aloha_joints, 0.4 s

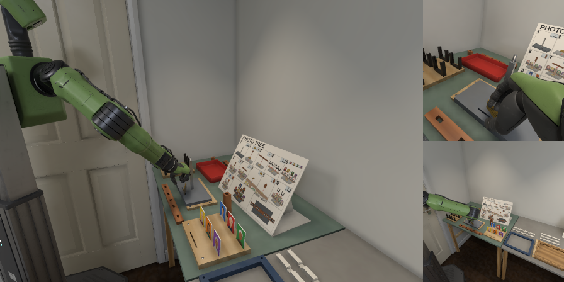R joints -44 66 101 -13 100, 351 -433 86, 23 31 -92, 88 -47 6, 20, tips 15 29 124, 23 64 125, 6 64 125, -10 40 66. Torso joints 801. Base. Camera -453 -1003 558, 86 42 -28, 43 -90 -3
[-0.761, 1.150, 1.761, -0.227, 1.745, 0.21, 0.015, 0.029, 0.124, 0.023, 0.064, 0.125, 0.006, 0.064, 0.125, -0.010, 0.040, 0.066, 0.801, 0.000, 0.000, 0.000]

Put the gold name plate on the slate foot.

[-0.796, 1.204, 1.919, -0.600, 1.930, 0.21, 0.015, 0.029, 0.124, 0.023, 0.065, 0.126, 0.006, 0.065, 0.125, -0.010, 0.040, 0.066, 0.801, 0.000, 0.000, 0.000]
